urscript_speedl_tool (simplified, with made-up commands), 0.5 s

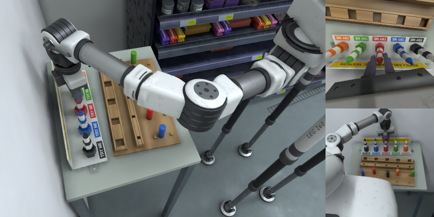R -192 662 488, 1 100 0, 56 -1 -83, 22. Base. Camera 776, 9 82 56, 99 -11 0

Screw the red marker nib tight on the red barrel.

speedl(in_tool([0.000, 0.001, 0.000, 0.00, 0.00, -2.09]), a=5)
rq_move(205)
set_base([0.000, 0.000, 0.000])
